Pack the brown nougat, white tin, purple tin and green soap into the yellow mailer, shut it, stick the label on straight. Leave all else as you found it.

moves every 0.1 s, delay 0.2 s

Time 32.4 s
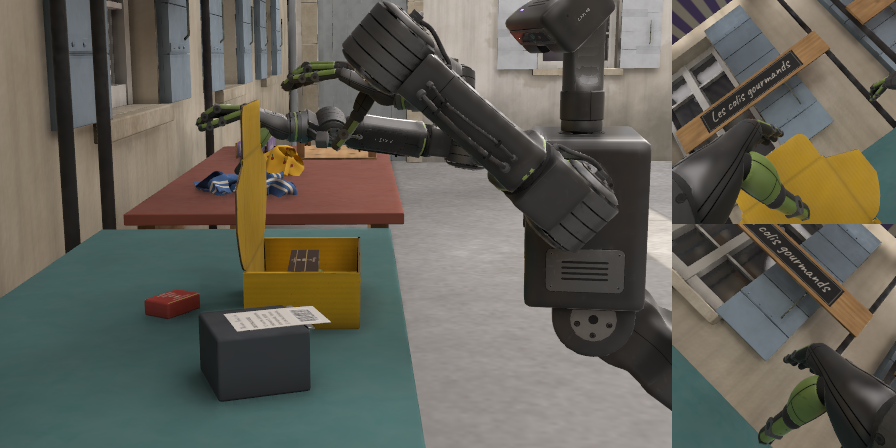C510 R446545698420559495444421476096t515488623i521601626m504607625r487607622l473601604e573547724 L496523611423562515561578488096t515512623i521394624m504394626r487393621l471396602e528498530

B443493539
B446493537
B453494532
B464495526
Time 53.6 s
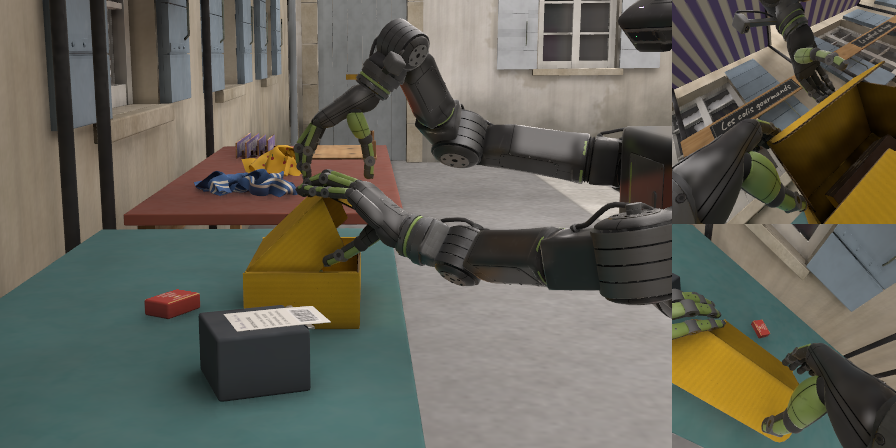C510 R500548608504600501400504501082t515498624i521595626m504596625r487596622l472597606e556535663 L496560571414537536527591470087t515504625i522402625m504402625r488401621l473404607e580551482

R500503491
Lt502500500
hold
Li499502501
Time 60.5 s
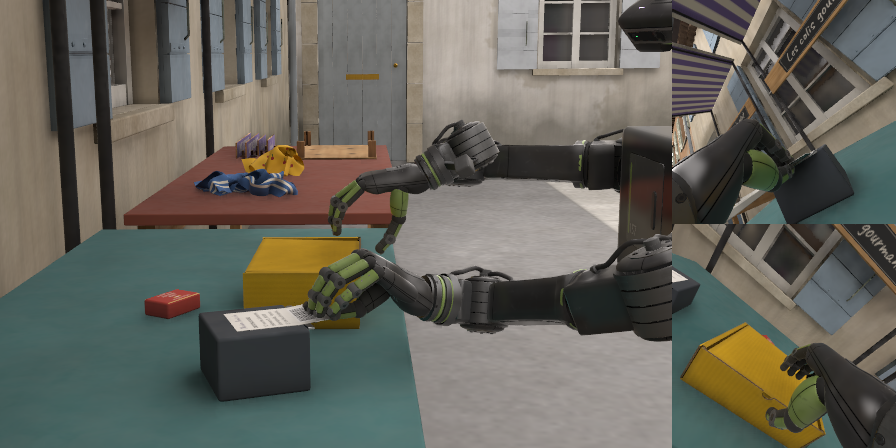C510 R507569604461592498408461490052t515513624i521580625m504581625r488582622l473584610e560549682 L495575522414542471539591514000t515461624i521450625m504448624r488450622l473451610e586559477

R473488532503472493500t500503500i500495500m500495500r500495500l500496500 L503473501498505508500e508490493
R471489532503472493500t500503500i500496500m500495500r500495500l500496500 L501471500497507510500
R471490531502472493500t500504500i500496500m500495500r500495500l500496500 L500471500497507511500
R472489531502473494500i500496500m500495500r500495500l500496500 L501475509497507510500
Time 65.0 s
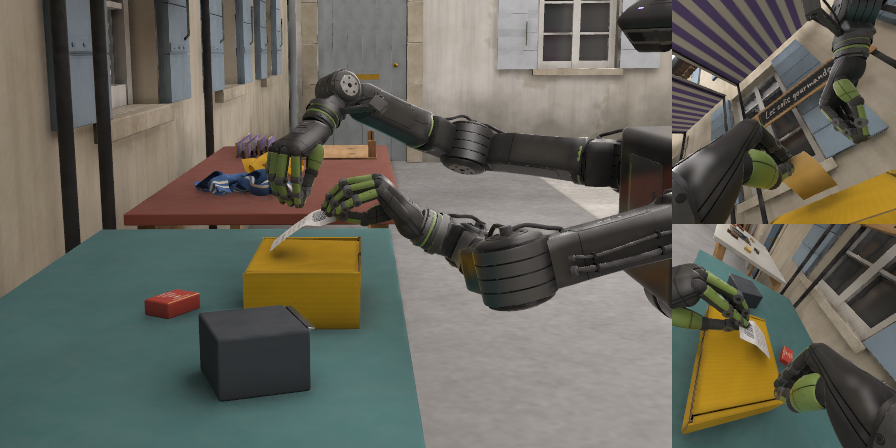C510 R484560630490599486441483421000t515541624i521551626m504550625r488551622l473553610e563544688 L498560599402521500521598506000t516459624i521449626m504447625r488452621l473451610e556566525

R499507468 L503513499500501495500e501502499
R498508460 L504514499500500492500
R498509458 L505513499499500489500
R499510459 L505510499499500488500
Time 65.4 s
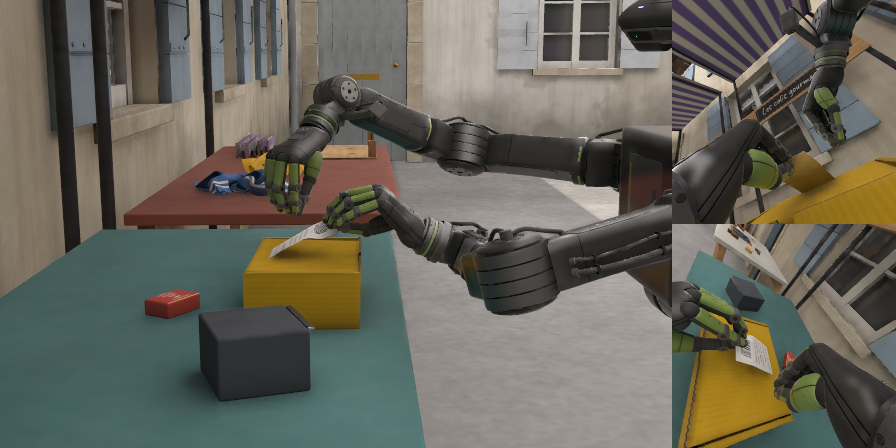C510 R483563617490599486441483421000t515541624i521551626m504550625r488551622l473553610e560545681 L499566599404528501528596506000t516459624i521449626m504447625r488452621l473451610e556567525

R499511464 L504508499500500488500
R500514475 L503506500500500490500
R500516487 L502503500500500493500
R501515495500499500500
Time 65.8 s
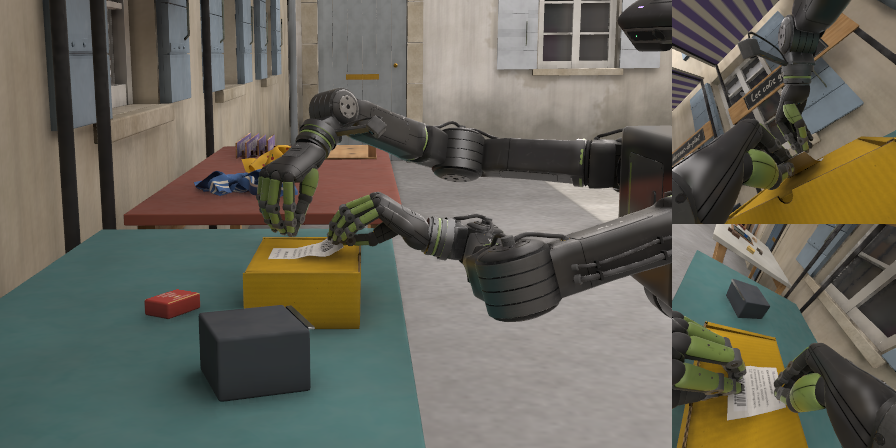C510 R482569602490599487441483421000t515541624i521551626m504550625r488551622l473553610e557547672 L501570599410544501544589506000t516459624i521449626m504447625r488452621l473451610e557568524

R501511499t500503499i500497499e500504501 L501499500500500499500t502491497i500506498m500503498
R501506500 L500498500t501497499i500502499m500501499r500501500
R501506500t501507497i500495498m500498499 L499496500t500501500i500499500m500499500r500499500l500499500
R500506500t502512495i499492497m500497499 Lt500503500i500495501m500497500r500496500l500496500e498494501
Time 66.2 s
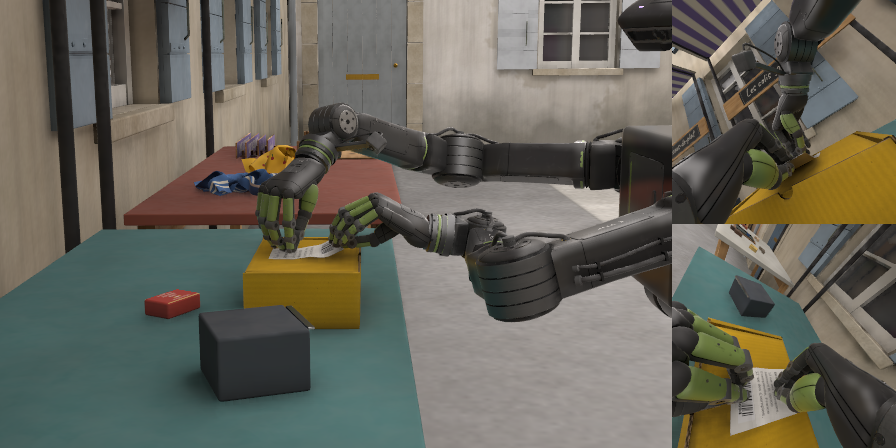C510 R482573601490599486442483420000t515542624i521551626m504550625r488551622l473553610e557549672 L501571599412547501547588506000t516460624i521449626m504447625r488451621l473451610e557568524

Rt502512495 L500498499t500504500i500493501m500494500r500494500l500495500
Lt500509500i500484500m500491501r500492500l499483501
Rt501510496 L500498499t500510499i500490499r500491500l500487500
Ri500492497m501497499 Lt500510499i500490499m500496500r500492500
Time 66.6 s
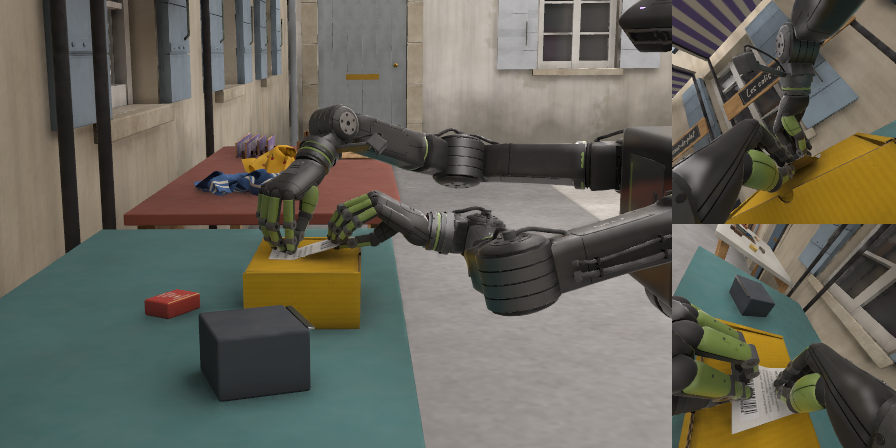C510 R482574601490599486442483420000t515544623i521551626m504549625r488551622l473553610e557549672 L501570599412547501547588506007t515465624i521445627m504442625r488446621l472444610e556566524

Rt501509496i500493497 Li500498500
Ri499492497 Lt500504500i500499500
Rt501510496 Lt500501500
R501505499 Lt499500501
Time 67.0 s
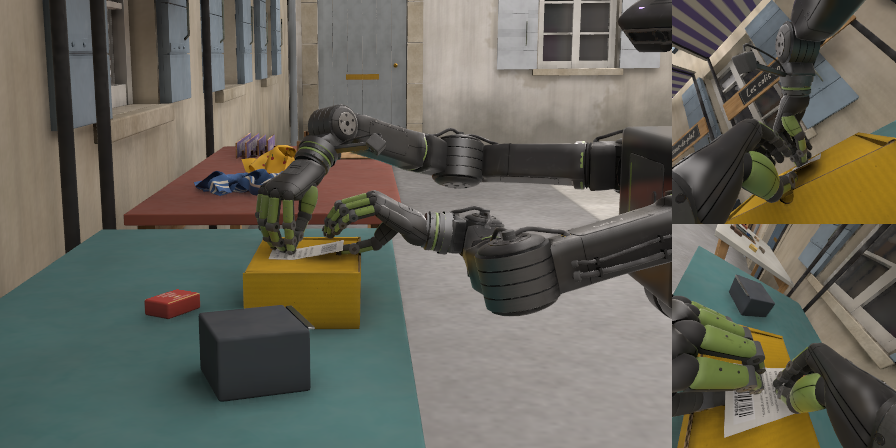C510 R482574601490599486442483420000t515544622i522551626m504549625r488551622l473553610e557549672 L500570599412547501547588506022t515474624i521437626m504438625r488438621l473435609e556566524

R501506499
Lt499498501
R501507499t502511497i499491497
Lt500497500r499499500
hold
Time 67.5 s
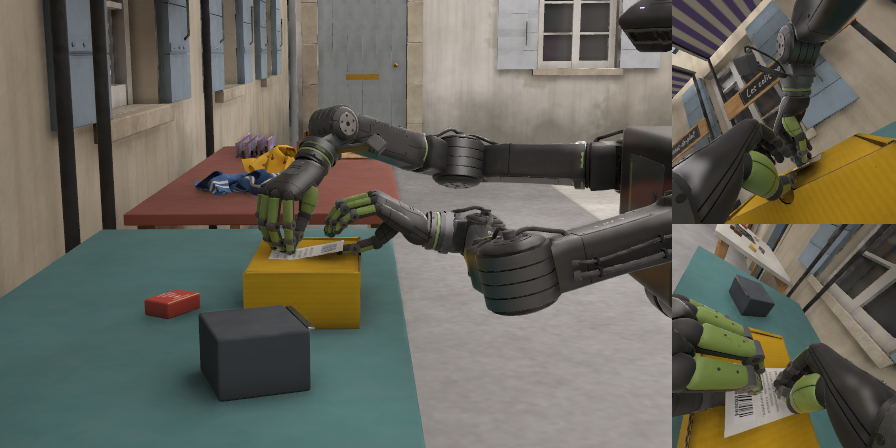C510 R482574601490598486442483420000t515544622i521551626m504549625r488551622l473553610e557549672 L500570599412547501547588506021t515474625i521437625m504438625r488438621l473435609e556566524

Lt500498500
R500508499t502509496
Rt502509497i498492497m500498499 Lt500499500
Lt500499500
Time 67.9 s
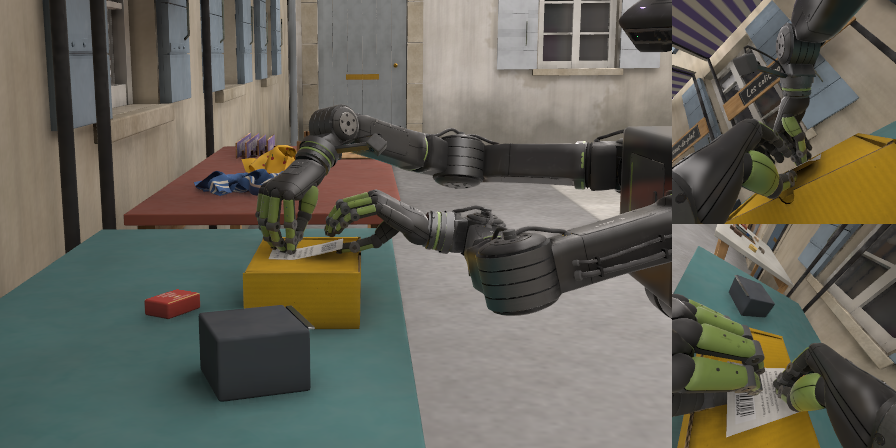C510 R482574601490598486442482420000t514544623i522551626m504549625r488551622l473553610e556549672 L501570599412547501547588506019t515471625i521437625m504438625r487437621l473435609e556566524

Rt502511496 L502499499
Rm500497498 L505499499
Rt502510496 L509498499
L515496499t500500499
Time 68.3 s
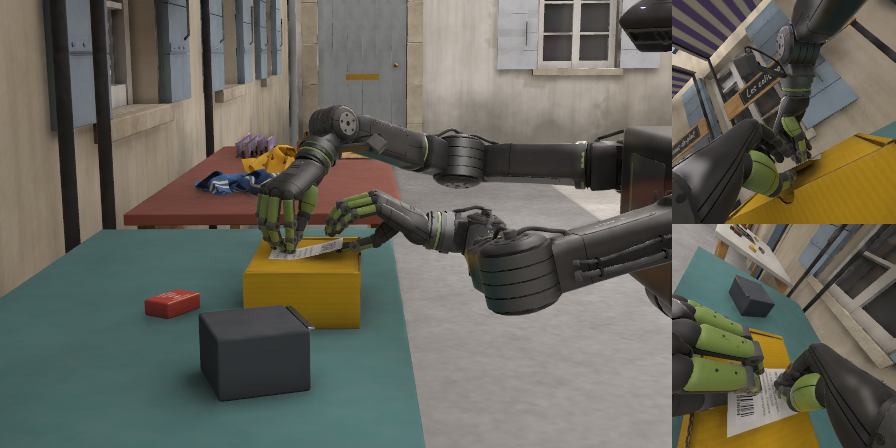C510 R482574601490598486442482420000t514544623i521551626m504549625r488551622l473553610e556549672 L501570599412547500547588506018t515470625i521437625m504438625r487437621l473435609e556567524

R501507500t502511496 L522492499
Ri499491496 L526488497t499506498i500495500m500494500r500495500l500495500
L523483486t499514499i500488500m500488500r500488500l500490500
L516479473500500499500t499514499l500490500e505487473
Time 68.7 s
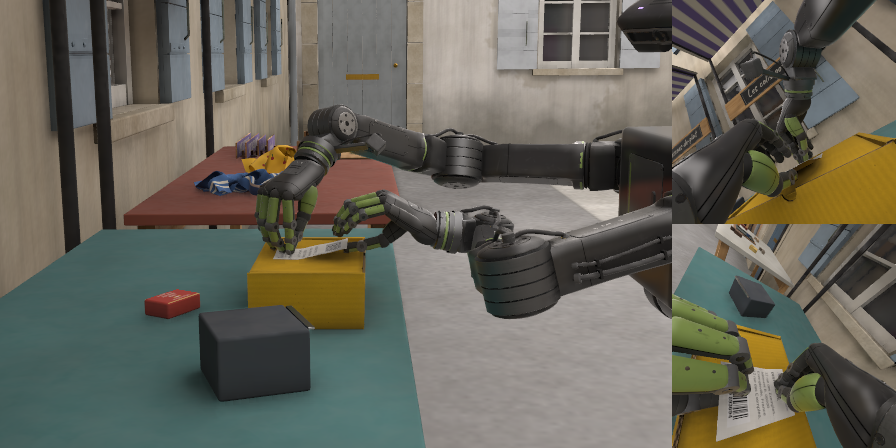C510 R482574600490598486442483420000t515544623i521551626m504549625r488551622l473553610e556549672 L506568598412547500547588506019t516471625i521437625m504438625r487437621l473435609e556567523

Rt502506497i500494497m500498499 L505478458499501496500t500506500i500493500l499493500e512481456
R499508501t501498500i501498499m500501500 L495480448498502493500t500499501e521479444
Rt501500499m500499500 L489483443497502490500e530479438
R500508502t501506497i500495498m500498499 L488486446497503488500e535479443
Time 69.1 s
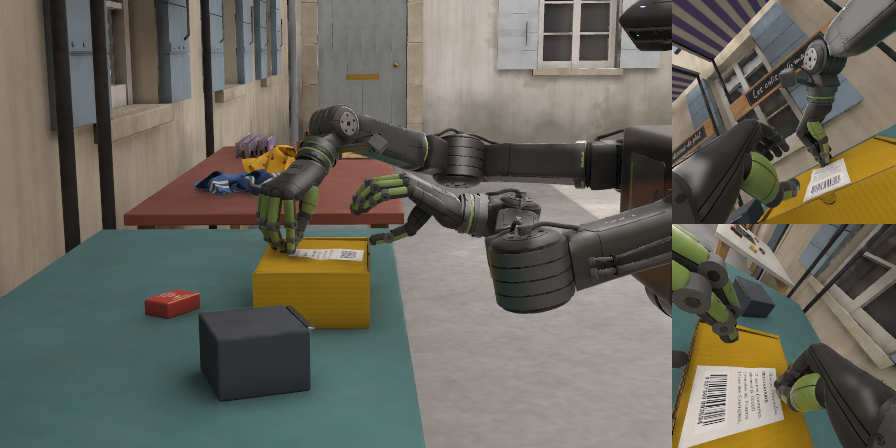C510 R482574600490598486442482420000t514544623i521551626m504549625r488551622l473553610e556549672 L511560584414550501550586504043t515483624i521426625m504426625r487425621l473424610e562560505

Rt501509496i500494498m500497499 L490489459498502490500e529483460
Rt501508496i500495498 L494492473499501494500
L496495487499501497500
R500508502
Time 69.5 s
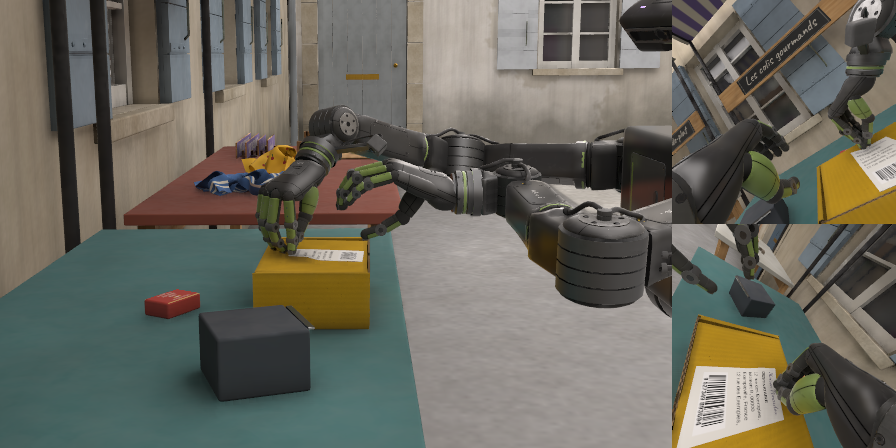C510 R482574600490598486442483420000t514544622i522549625m504549625r488551622l473553610e557549672 L507555563422563502563578500040t515481625i521426625m504426625r487425621l472424610e574553487

Rt501508496i500497498 L500499501
Rt500508496
Rt500507497i500498499
R500508503t500507497
